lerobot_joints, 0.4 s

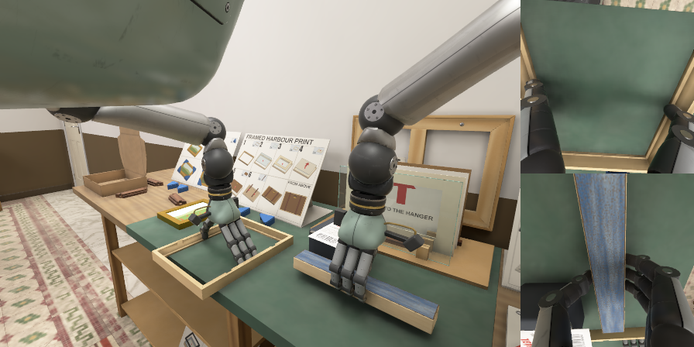R joints 86 46 -126 108 -51 -13 -3, 428 -250 42, 0 4 -100, -87 49 2, 38, tips 0 -26 144, 23 30 146, 0 30 146, -23 30 146. L joints 62 15 -87 66 -72 -22 17, 543 69 8, 1 -2 -100, 50 87 -1, 126, tips 0 90 131, 23 -93 137, 0 -93 137, -23 -93 137. Torso joints 864. Base. Camera -51 -180 368, 94 23 -24, 24 -97 -2
{"right_j1.pos": 85.9, "right_j2.pos": 45.9, "right_j3.pos": -125.7, "right_j4.pos": 108.0, "right_j5.pos": -51.3, "right_j6.pos": -13.1, "right_j7.pos": -2.9, "right_grip.pos": 31, "right_thumb_x.pos": 0.0, "right_thumb_y.pos": -26.4, "right_thumb_z.pos": 143.6, "right_index_x.pos": 23.0, "right_index_y.pos": 29.9, "right_index_z.pos": 146.4, "right_middle_x.pos": 0.0, "right_middle_y.pos": 29.8, "right_middle_z.pos": 146.3, "right_ring_x.pos": -23.0, "right_ring_y.pos": 29.8, "right_ring_z.pos": 146.3, "left_j1.pos": 62.1, "left_j2.pos": 14.9, "left_j3.pos": -87.3, "left_j4.pos": 65.9, "left_j5.pos": -72.3, "left_j6.pos": -22.3, "left_j7.pos": 16.6, "left_grip.pos": 100, "left_thumb_x.pos": 0.0, "left_thumb_y.pos": 89.5, "left_thumb_z.pos": 131.4, "left_index_x.pos": 23.0, "left_index_y.pos": -93.4, "left_index_z.pos": 136.9, "left_middle_x.pos": 0.0, "left_middle_y.pos": -93.4, "left_middle_z.pos": 137.0, "left_ring_x.pos": -23.0, "left_ring_y.pos": -93.4, "left_ring_z.pos": 136.9, "t1.pos": 863.6, "forward.pos": 0.0, "left.pos": 0.0, "turn_left.pos": 0.0}

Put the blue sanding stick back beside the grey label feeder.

{"right_j1.pos": 80.7, "right_j2.pos": 45.6, "right_j3.pos": -122.4, "right_j4.pos": 104.7, "right_j5.pos": -51.0, "right_j6.pos": -14.6, "right_j7.pos": -5.7, "right_grip.pos": 19, "right_thumb_x.pos": 0.0, "right_thumb_y.pos": 1.6, "right_thumb_z.pos": 132.6, "right_index_x.pos": 23.0, "right_index_y.pos": 12.9, "right_index_z.pos": 142.4, "right_middle_x.pos": 0.0, "right_middle_y.pos": 12.8, "right_middle_z.pos": 142.3, "right_ring_x.pos": -23.0, "right_ring_y.pos": 12.8, "right_ring_z.pos": 142.3, "left_j1.pos": 61.5, "left_j2.pos": 15.1, "left_j3.pos": -87.5, "left_j4.pos": 65.8, "left_j5.pos": -71.2, "left_j6.pos": -22.4, "left_j7.pos": 16.0, "left_grip.pos": 100, "left_thumb_x.pos": 0.0, "left_thumb_y.pos": 119.5, "left_thumb_z.pos": 104.4, "left_index_x.pos": 23.0, "left_index_y.pos": -109.9, "left_index_z.pos": 116.6, "left_middle_x.pos": 0.0, "left_middle_y.pos": -109.8, "left_middle_z.pos": 116.6, "left_ring_x.pos": -23.0, "left_ring_y.pos": -110.4, "left_ring_z.pos": 116.9, "t1.pos": 866.8, "forward.pos": 0.0, "left.pos": 0.0, "turn_left.pos": 0.0}
